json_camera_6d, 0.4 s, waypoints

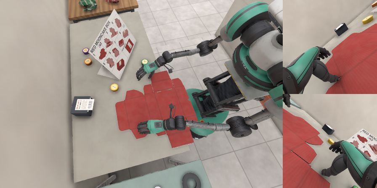R 21 -118 955, -37 53 76, -84 16 -52, 79, tips 15 0 124, 21 94 125, 4 94 126, -12 95 122, -28 94 107. L 30 205 809, -42 40 82, 91 13 40, 80, tips 15 0 124, 21 -94 125, 4 -94 126, -12 -95 122, -27 -92 108. Base. Camera 1639, -3 -41 -91
{"right": {"position": [0.021, -0.118, 0.955], "rotation": [0.394, 0.833, -0.389, -0.840, 0.155, -0.519], "gripper": 0.079, "thumb": [0.015, 0.000, 0.124], "index": [0.021, 0.094, 0.125], "middle": [0.004, 0.094, 0.126], "ring": [-0.012, 0.095, 0.122], "little": [-0.028, 0.094, 0.107]}, "left": {"position": [0.030, 0.205, 0.809], "rotation": [-0.056, -0.909, 0.414, 0.906, 0.127, 0.403], "gripper": 0.080, "thumb": [0.015, 0.000, 0.124], "index": [0.021, -0.094, 0.125], "middle": [0.004, -0.094, 0.126], "ring": [-0.012, -0.095, 0.122], "little": [-0.027, -0.092, 0.108]}, "base": [0.000, 0.000, 0.000]}

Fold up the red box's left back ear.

{"right": {"position": [0.020, -0.121, 0.939], "rotation": [0.398, 0.832, -0.387, -0.841, 0.162, -0.516], "gripper": 0.084, "thumb": [0.015, -0.003, 0.124], "index": [0.021, 0.096, 0.125], "middle": [0.004, 0.097, 0.126], "ring": [-0.012, 0.097, 0.122], "little": [-0.028, 0.097, 0.106]}, "left": {"position": [0.030, 0.205, 0.798], "rotation": [-0.052, -0.909, 0.413, 0.908, 0.129, 0.399], "gripper": 0.066, "thumb": [0.015, -0.010, 0.124], "index": [0.021, -0.086, 0.125], "middle": [0.004, -0.086, 0.126], "ring": [-0.012, -0.087, 0.122], "little": [-0.027, -0.086, 0.109]}, "base": [0.000, 0.000, 0.000]}
